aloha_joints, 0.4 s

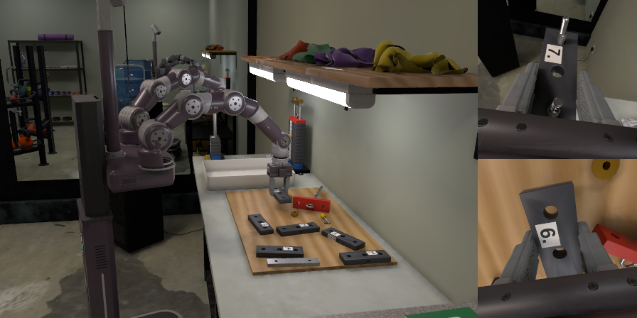R joints 0 51 26 57 0 47 102, 568 -192 74, -1 0 -100, 98 -21 -1, 50. L joints 25 45 17 46 116 -46 84, 601 606 351, 23 83 -51, 96 -28 -1, 50. Torso joints 784. Base. Camera -273 -1617 662, 40 88 -26, 91 -42 0
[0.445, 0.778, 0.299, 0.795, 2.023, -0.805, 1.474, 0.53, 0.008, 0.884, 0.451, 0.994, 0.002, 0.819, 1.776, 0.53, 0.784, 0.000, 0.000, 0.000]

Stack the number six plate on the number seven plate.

[0.440, 0.875, 0.463, 0.758, 1.793, -0.733, 1.784, 0.42, 0.007, 0.879, 0.451, 0.997, -0.004, 0.823, 1.781, 0.42, 0.784, 0.000, 0.000, 0.000]
